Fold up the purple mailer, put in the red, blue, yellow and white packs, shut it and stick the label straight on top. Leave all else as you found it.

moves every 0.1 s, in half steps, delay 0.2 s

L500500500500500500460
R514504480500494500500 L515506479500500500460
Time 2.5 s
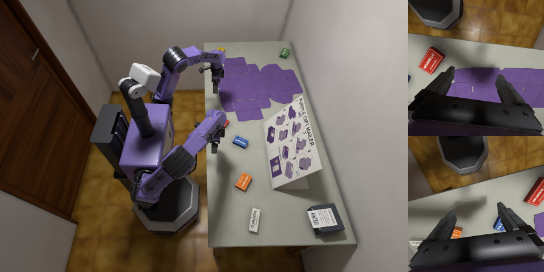C558 R510762402500600500504500600094e477673332 L513763504500600500504500600094e467665448

R535510447500484500500 L542516446500500500460
R554516419500474500500 L561522414500500500460
R564520403500470500500e516514435 L569522394500500500460
R564522400500468500500e513514435 L561518386500500500485
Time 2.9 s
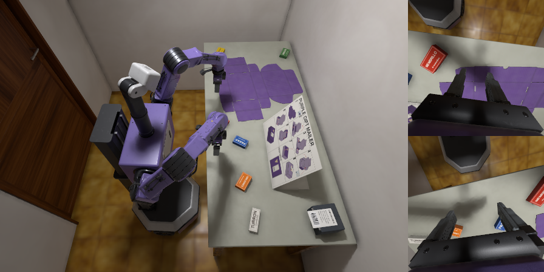C558 R516764393500600500494500600094e479674327 L520765495500600500504500600002e469666444

R562520402500468500500e511516438 L549516383
R561520403500468500500 L532516381e489506448
R564520403499468499500 L521512375e471496469
R558518412499472499500 L510508384e463488489
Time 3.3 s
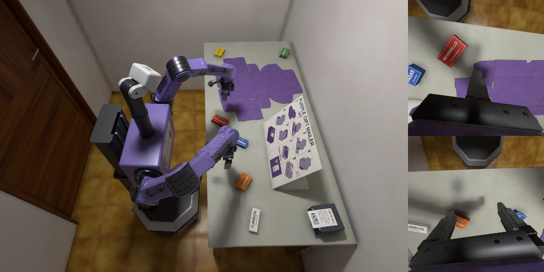C558 R526767378500600501478499597094e481677316 L528768477500600500504500600000e471668435

R546514427499478499500 L502506404e466486503
R536510443500482500500e515530453 L499504424e473488507
R529510456499482501500e541582415 L496504432e477490509
R525508463e545604405 L496506421e479490510
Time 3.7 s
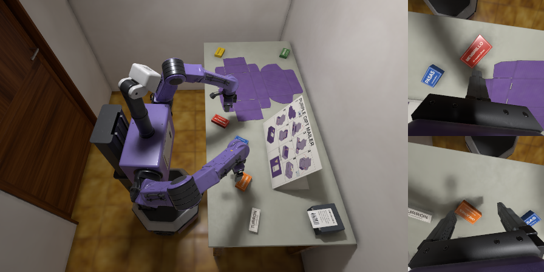C558 R535770365500600501463499593094e483681307 L529769460500600501504499600000e465667433

R519506471499496499500e532582430 L496508398e480490512
L497506405e486492511
L496502441e493496510
hold
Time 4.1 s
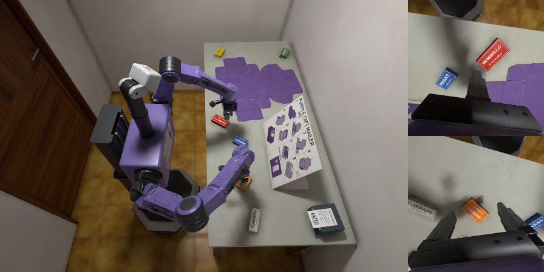C558 R538771359500600500459500591094e489695295 L528771443500600501504499600000e462665434

L500500497
hold
hold
hold
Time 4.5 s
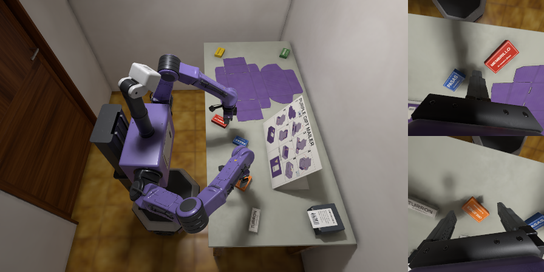C558 R538771360500600500459500591094e489695295 L528771442500600500504500600000e462665435

B500500504
B499500511
B498500519
B497500526
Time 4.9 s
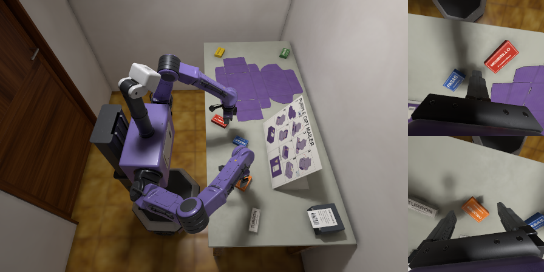C558 R538771362500600500457500590094e490695296 L527771444500600500502500600000e461665436

R500498503 B497500532
L499500501 B497500539
R500500503500498500500 B496500546
L500500503 B495500552
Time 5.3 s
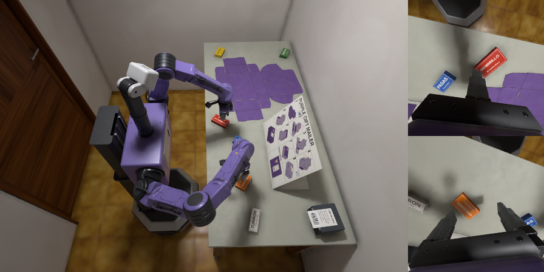C558 R539771372500600500449500586094e497695303 L521771452500600500494500600000e455665439

B494500557
B494500562
B494500567
B494500571
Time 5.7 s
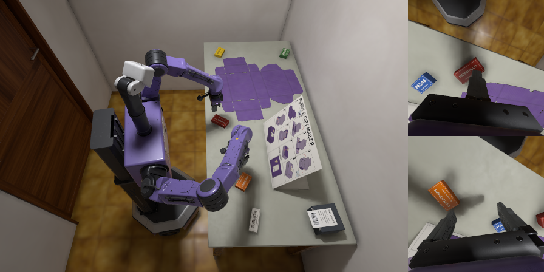C558 R538771395500600500433500574094e508695316 L504771470500600500475500597000e444665444

L499500501 B493499575
R499498501 B492499579
B492499581
B492499583
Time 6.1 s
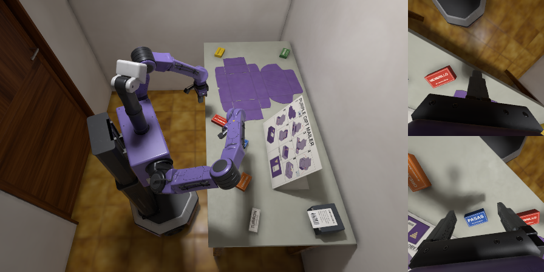C558 R532771418500600500420500560094e519695337 L484771485500600500456500590000e428665448

R500500500 B492499584
B492499585
B492499585
B492499585
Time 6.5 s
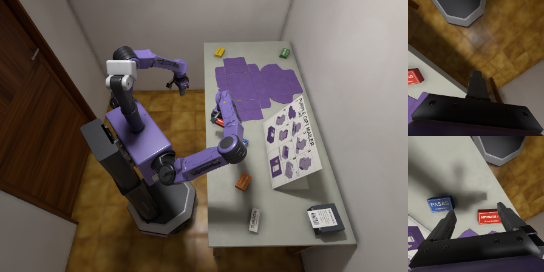C558 R518771444500600500408500538094e526695363 L455771497500600500435500576000e410665447

B492499584
R500500500 B492499582
B493499580
B493499577
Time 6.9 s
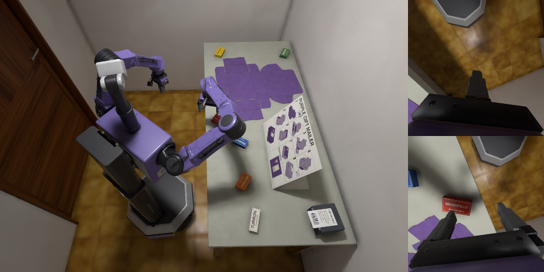C558 R497771466500600500401500514094e525695390 L423771502500600500418500558000e393665442

B493499573
B494499569
B494499564
R501500499 B494499560
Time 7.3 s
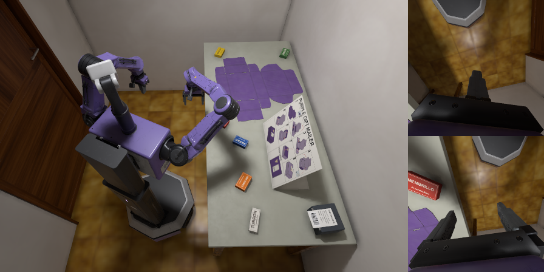C558 R476771481500600500400500492094e520695413 L395771499500600500408500538000e379665435

B495499554
L501500499 B496499548
L503500500 B496499542
B497499536
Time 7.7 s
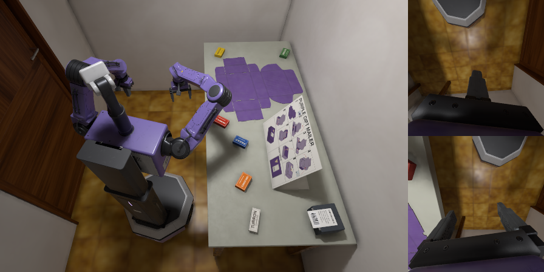C558 R458771488500600500403500475094e512695428 L375771493500600500403500522000e370665427

B498499529
R503500500 B498500522
R503500500 L501500501 B499500515
L503500500 B500500507
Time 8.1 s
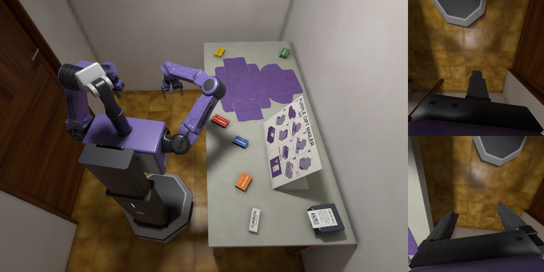C558 R447771491500600500406500466094e507695436 L365771489500600500401500513000e365665422

B502500502
B507500500
B515500500
B523500501
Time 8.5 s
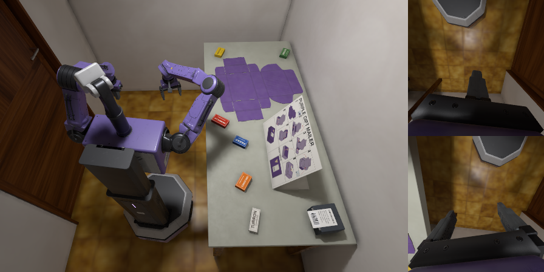C558 R446770492500600500406500465094e507695438 L364771489500600500401500512000e365665423

L500502506 B530500503
B537500504
B543500503
B549500502
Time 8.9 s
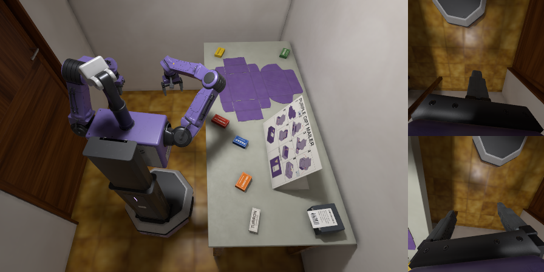C558 R448771505500600500406500466094e509695450 L366771502500600500401500513000e367665435

B555500502
B560500502
B564500501
B567500501
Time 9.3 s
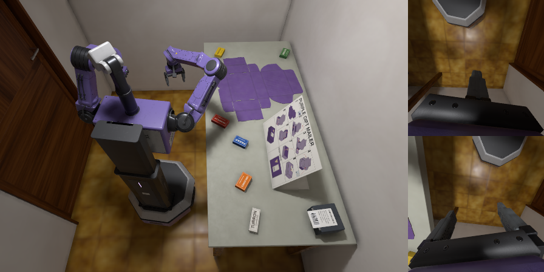C558 R451771531500600500406500466094e512695473 L369771528500600500401500512000e370665458

B570500501
B572500501
B573500501
B573501501
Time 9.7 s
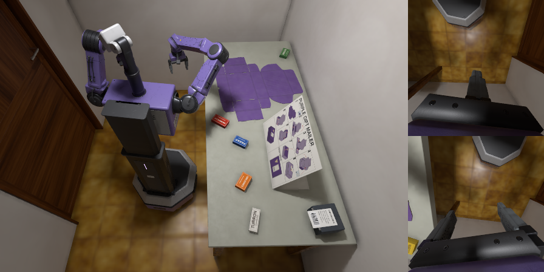C558 R455771561500600500406500466094e515695503 L373771558500600500401500512000e373665487

B572501501
B571500499
B569500498
B566500500
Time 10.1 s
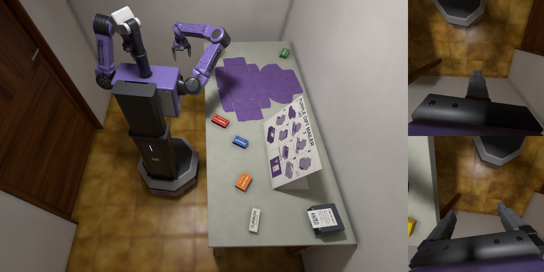C558 R458771588500600500406500465094e519695534 L376771585500600500401500512000e377665518

B562500500
B557500500
R500498497 B552500500
B547500500
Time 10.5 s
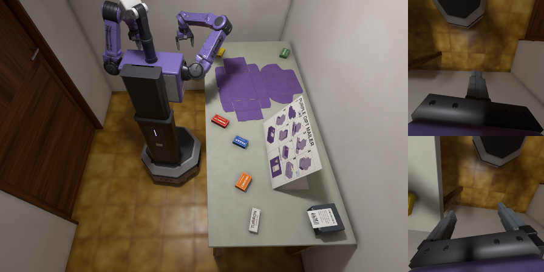C558 R462771618500600500406500465094e522695560 L380771615500600500401500512000e381665545

B541500500
B534500500
B526500500
B519500500
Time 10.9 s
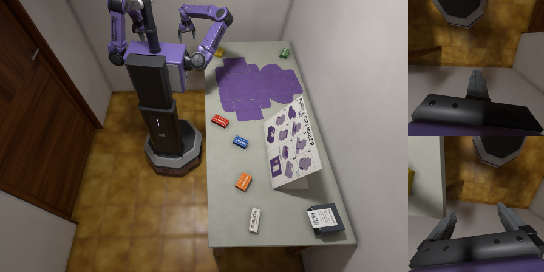C558 R464771634500600500406500466094e525695578 L382771631500600500401500512000e383665563

B512500499
hold
B500500494
B499500487
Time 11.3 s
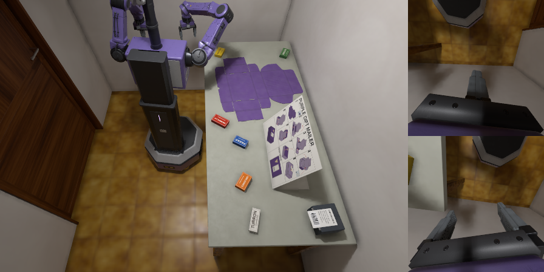C558 R465771639500600500406500465094e525695584 L382771635500600500401500512000e383665568

B500500478
R503500500500502500500 B500500470
L503500503 B500500462
B500500456
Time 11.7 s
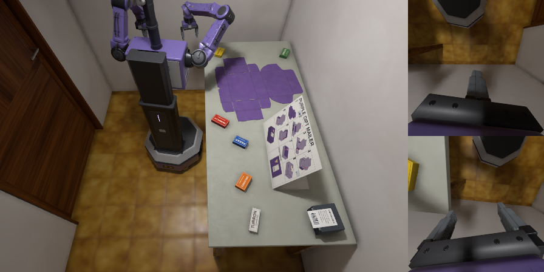C558 R471771636500600500404500471094e529695578 L389771637500600500402500518000e386665570

R501500499 B500500449
R501500499 L501500499 B500500443
B500500437
B500500432
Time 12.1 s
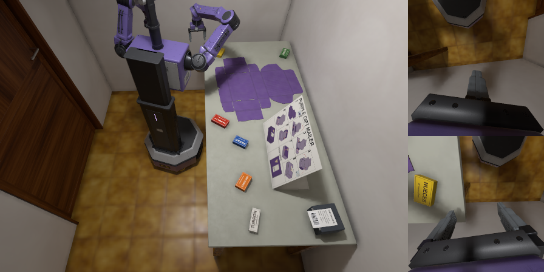C558 R490771626500600500401500488094e536695562 L409771642500600500406500534000e393665576

B500500427
L501498499 B500500423
R501500499 B500500420
B500500418
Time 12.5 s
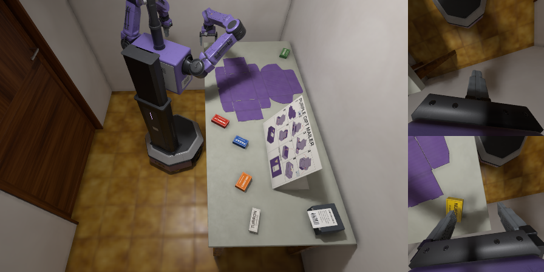C558 R511771610500600500401500511094e541695538 L435771643500600500416500554000e405665582

B499500417
B499500416
B500500416
B500500416
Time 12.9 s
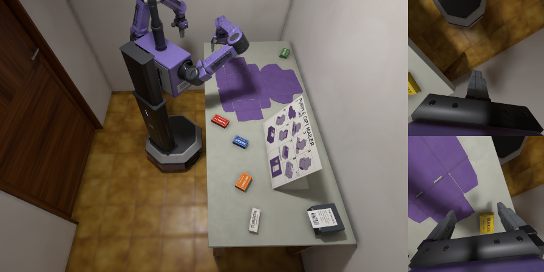C558 R529771586500600500406500535094e541695509 L464771637500600500432500573000e420665585

B500500418
B500500421
B500500425
B500500428
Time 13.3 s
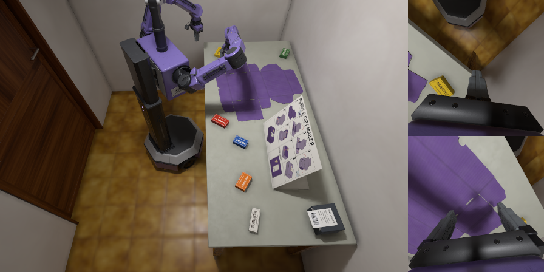C558 R540771562500600500416500554094e534695481 L487771626500600500449500586000e435665584

B500500433
B500500439
B500500445
R499498501 L499500501 B500500451
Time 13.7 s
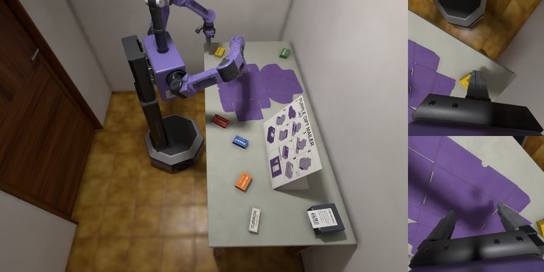C558 R545771539500600500428500570094e523695460 L506771612500600500467500595000e447665581

B500500458
B500500466
R500500503 L499500501 B500500474
B499500482
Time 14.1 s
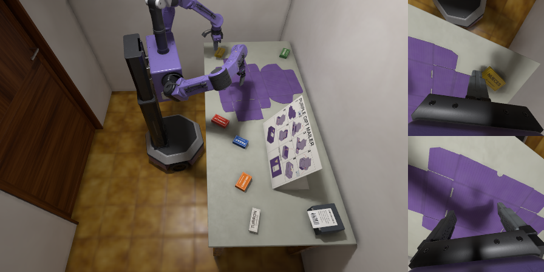C558 R546771522500600500439500579094e514695449 L518771600500600500481500598000e454665578

B499500490
R500500503 L497500503
hold
hold
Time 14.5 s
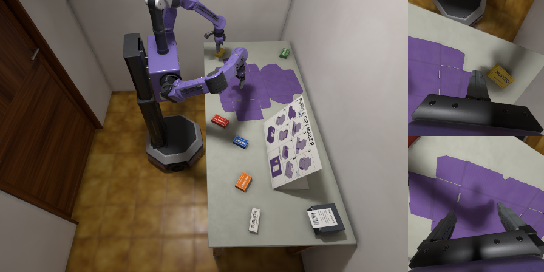C558 R546771519500600500441500581094e511695446 L519771597500600500484500599000e455665577

R500500500
hold
hold
R472494483503510497500
R444486468506520494500
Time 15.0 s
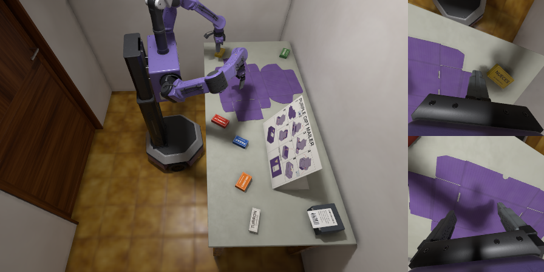C558 R546771519500600500441500581094e511695446 L519771598500600500483500599000e455665577

R422480454507528493500
R420480453507528493500
R442486468506520494500
R470494485
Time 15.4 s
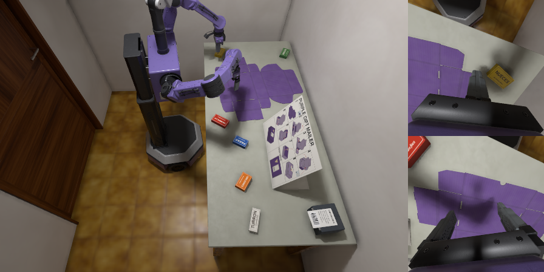C558 R534768512505600504454499589094e505693435 L519771597500600500483500599000e455665577

R490498496500504500500
hold
hold
hold
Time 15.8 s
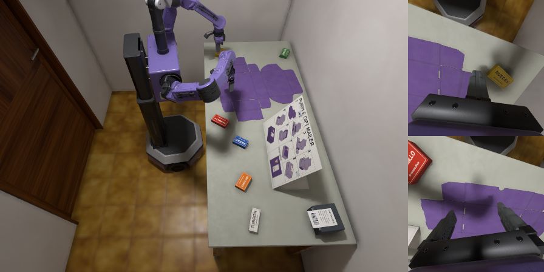C558 R531767511506600504456499590094e502693431 L519771598500600500483500599000e455665577

hold
hold
R506502503501500499500
R518502507503502494500
R540500514505504486500
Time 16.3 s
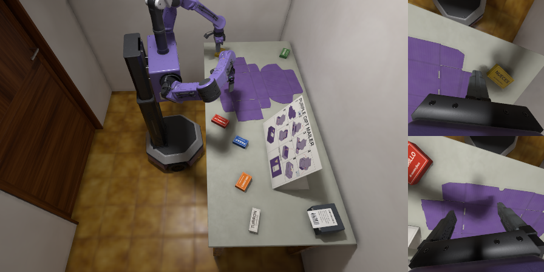C558 R532767511506600504456499590094e502693431 L519771598500600500483500599000e455665577

R565498522510504476500
R588494533514506466500e506494514
R608488541519504457500e507494518
R627478551525504452500e509492523
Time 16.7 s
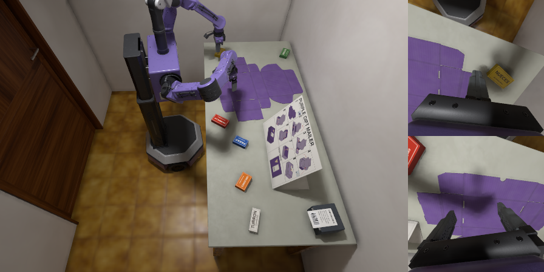C558 R541767514518598509458500591094e504693433 L519771598500600500483500599000e455665577

R638466559529500444500e510496524
R644454567533496440500e512496528
R641442576537488439500e513498530
R631432586540480439500e516498532
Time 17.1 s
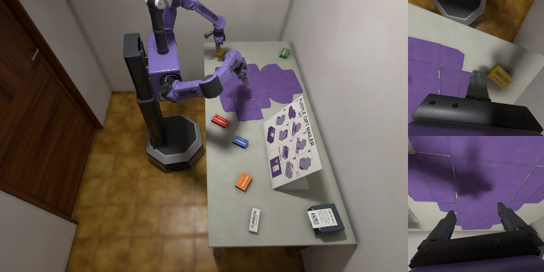C558 R564763524546586522459498591094e506692438 L519771598500600500483500599000e455665577

R612424595539468440500e516498535
R588426602536458446500e516500538
R558434604530448452500e516502541
R528452603522438460500e518504542
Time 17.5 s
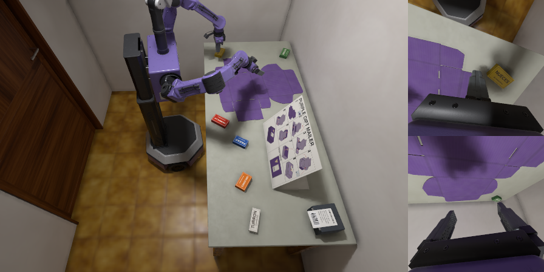C558 R584751539565559548444495583094e509692444 L519771598500600500483500599000e455665577

R498474593511430469500e518506542
R473504580497426480500e519510541
R456534560484424490500e519512541
R445564533469426500500e518512542
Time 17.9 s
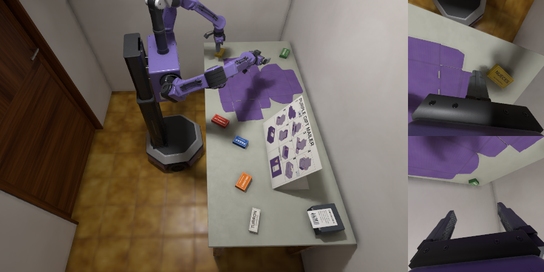C558 R586746557548542577414504551094e511692452 L519771598500600500483500599000e455665577

R443586504455432506500e513510544
R449602472442440511500e510510544
R458608443434450511500e510510544
R472604417427460512500e509508542
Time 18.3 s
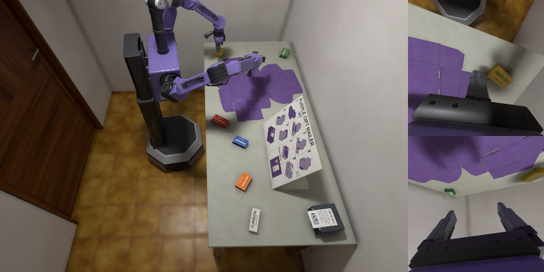C558 R577758559518560578402509516094e514694459 L519771598500600500483500599000e455665577

R487594398424470509500e506508540
R500578388424478507500e505508538
R510560384427486504500e505508535
R516542389432492501500e503506531
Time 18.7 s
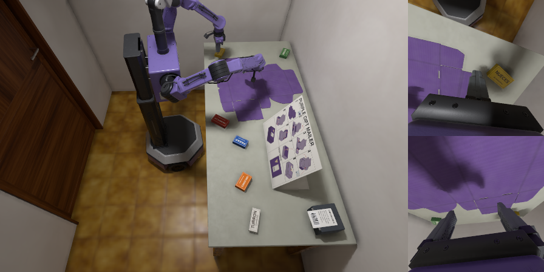C558 R574774544500588548400504492094e515695466 L519771598500600500483500599000e455665577

R520526399439496499500e503506528
R520514413449498498500e502506524
R519506432459500496500e502504518
R512502453470500496500e502504513
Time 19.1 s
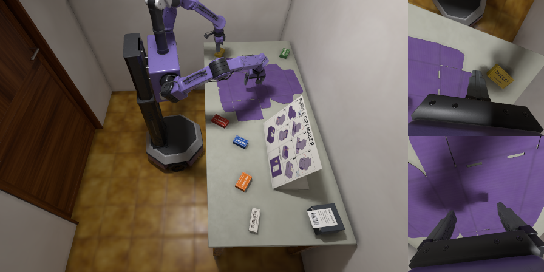C558 R577780524499599510401500487094e516697470 L519771598500600500483500599000e455665577

R507500473e500500508
Re500500506
R501500496497500500500
hold
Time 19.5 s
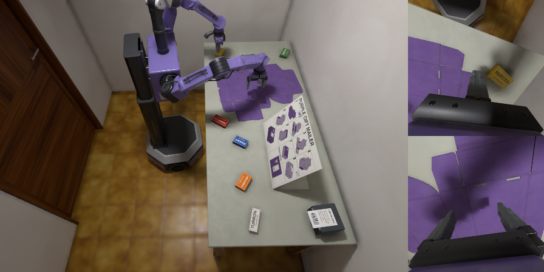C558 R579781520500600500401500487094e516697472 L519771598500600500483500599000e455665577

hold
hold
R499530501 L497504480500516500500e493494521
R499556501 L494508460500532500500e488490558
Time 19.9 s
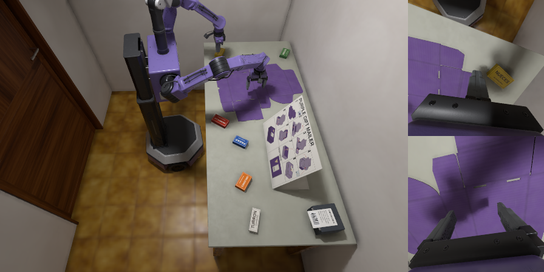C558 R579781520500600500401500487094e516697472 L519771598500600500484500599000e455665577

R497556500 L492510445500542500500e487490565
L492510442500546500500
L494508441500546500500
L492508439500548500500
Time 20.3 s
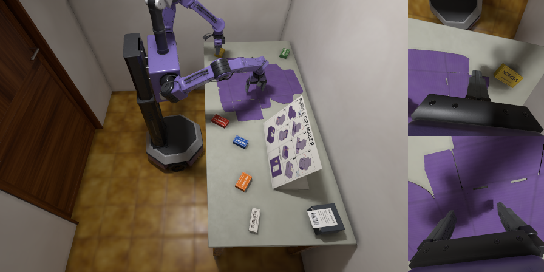C558 R579789520500600500401500487094e517700473 L518773589500600500508500600000e454664586

L492510439500548500500
L492512442500546500500
L492510445500546500500
L491510444497546500500
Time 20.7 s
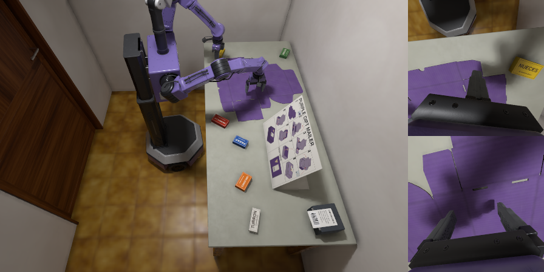C558 R579789520500600500401500487094e517700473 L517774578500600501535499594000e454664586

R500500500 L492510442497546500500
L492510442499546499500
L494510444500546500500
L492510442500546500500
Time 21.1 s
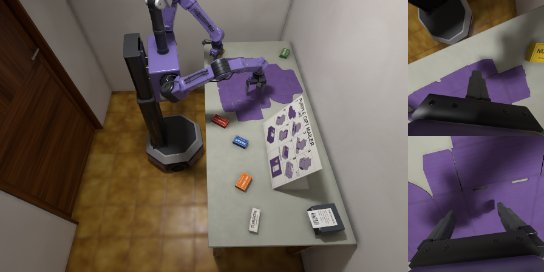C558 R579789520500600500401500487094e517700473 L515776570500600500557500582000e455664586

L492510442500548500500
L492510442500548500500
L492510442500546500500
L494510441500546500500
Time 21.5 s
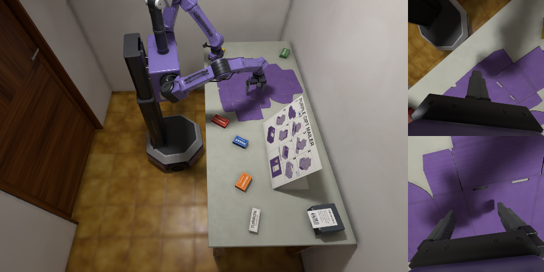C558 R579789520500600500401500487094e517700473 L514778560500600501578500563000e458665585

L492510442497546500500
L491514444497544500500
L492518448499540499500
L494526455500536500500
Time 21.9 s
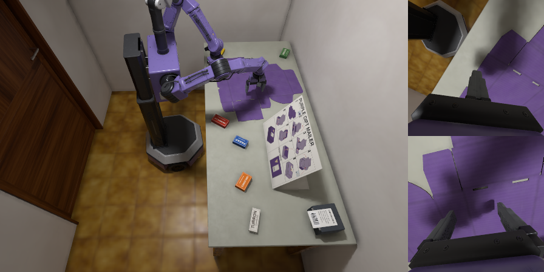C558 R579789520500600500401500487094e517700473 L513780549500600500593500537000e462667584

L495538465500528500500
L497548477500518500500
L498538487
L499520496
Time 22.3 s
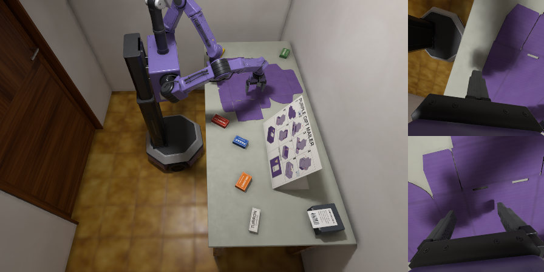C558 R579789520500600500401500487094e517700473 L512785543500600500597500522000e467670580

hold
hold
hold
hold
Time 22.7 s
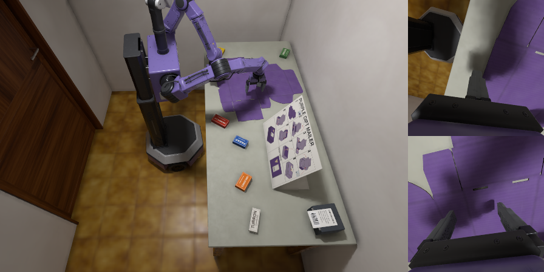C558 R579789520500600500401500487094e517700473 L512788543500600500598500521000e468671579

R499514499 L497520497
R496528499 L496538496
R496538499 L500550497e537524491
R497540497 L507546498
R499534499 L508532500
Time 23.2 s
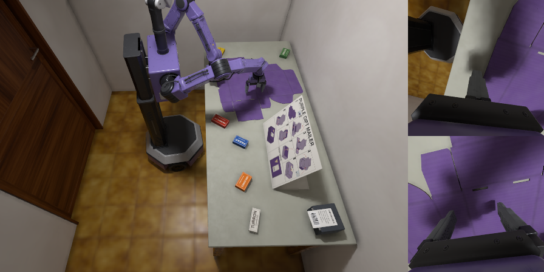C558 R578791519500600500401500487094e518701473 L511792542500600500598500521000e471673577

R499526499 L506516500
R500520500 L508504500
R499524499 L516504501
R500526500 L523504503
